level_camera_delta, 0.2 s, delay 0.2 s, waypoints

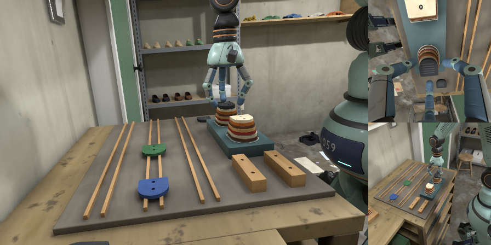R 104 126 632, -1 100 0, -87 -1 49, 61, tips 0 -38 146, 33 19 146, -33 19 146. Base. Camera 229, -2 28 96, 100 7 0

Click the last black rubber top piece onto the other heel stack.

R500480505500501500499t500500500i501501500m500500500 B500499500
